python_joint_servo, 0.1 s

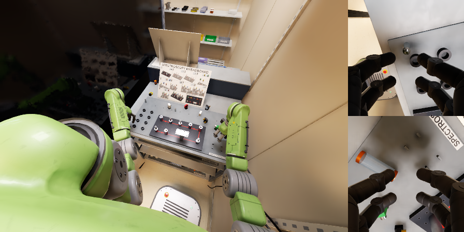R joints -10 5 47 59 124 143 -6, 542 -115 86, 0 0 -100, -77 64 0, 28, tips 18 -22 147, 18 22 147, -18 22 146, -18 -22 146. L joints 43 -6 63 50 129 135 -104, 405 505 77, 0 0 -100, 99 -17 0, 28, tips 18 22 146, 18 -22 147, -18 -22 147, -18 22 147. Torso joints 782. Base. Camera 102 31 761, 56 23 -79, 39 -92 0
right.servo_j([-0.175, 0.084, 0.820, 1.025, 2.160, 2.497, -0.111])
right.gripper.move(0.028)
right.move_thumb(0.018, -0.022, 0.147)
right.move_index(0.018, 0.022, 0.147)
right.move_middle(-0.018, 0.022, 0.146)
right.move_ring(-0.018, -0.022, 0.146)
left.servo_j([0.757, -0.111, 1.097, 0.869, 2.260, 2.354, -1.807])
left.gripper.move(0.028)
left.move_thumb(0.018, 0.022, 0.146)
left.move_index(0.018, -0.022, 0.147)
left.move_middle(-0.018, -0.022, 0.147)
left.move_ring(-0.018, 0.022, 0.147)
torso.move(0.782)
base.move(0.000, 0.000, 0.000)

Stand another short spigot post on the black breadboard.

right.move_middle(-0.018, 0.022, 0.147)
left.servo_j([0.755, -0.091, 1.065, 0.882, 2.258, 2.357, -1.697])
left.move_thumb(0.018, 0.021, 0.146)
left.move_index(0.018, -0.022, 0.146)
left.move_middle(-0.018, -0.022, 0.146)
left.move_ring(-0.018, 0.022, 0.146)
